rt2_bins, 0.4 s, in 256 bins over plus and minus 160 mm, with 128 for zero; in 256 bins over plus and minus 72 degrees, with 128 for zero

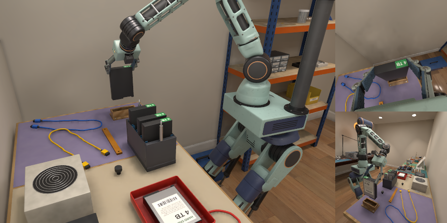R 527 -297 236, 7 -70 -71, -99 -12 1, 101. Base. Camera 696 808 569, -30 -84 -44, -94 33 1

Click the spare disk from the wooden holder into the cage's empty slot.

0 125 157 199 128 128 128 86 128 128 128
